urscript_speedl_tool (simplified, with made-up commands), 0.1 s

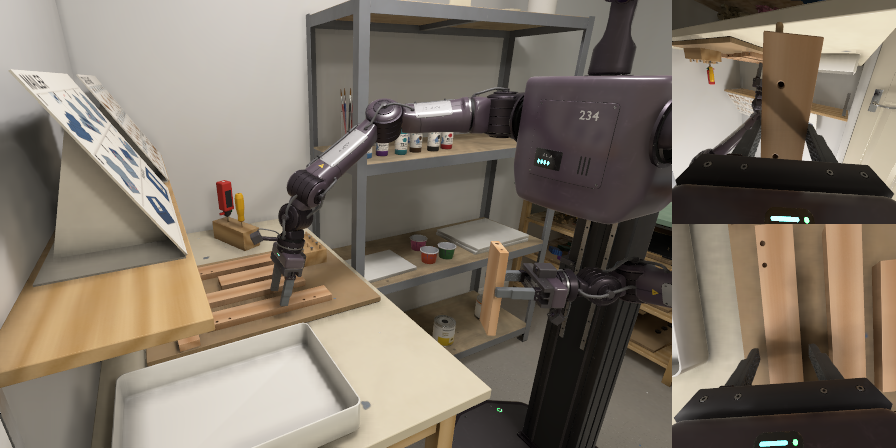R -148 515 848, -23 97 -11, -43 0 90, 70. L 341 416 718, -100 1 6, -6 0 -100, 59. Base. Camera 574, 0 36 93, 100 1 0

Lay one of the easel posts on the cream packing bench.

right: speedl(in_tool([-0.001, -0.002, 0.064, 0.00, 0.00, 0.00]), a=5)
right: rq_move(93)
left: speedl(in_tool([0.000, 0.000, 0.000, 0.00, 0.00, 0.00]), a=5)
left: rq_move(140)
set_base([0.000, 0.000, 0.00])
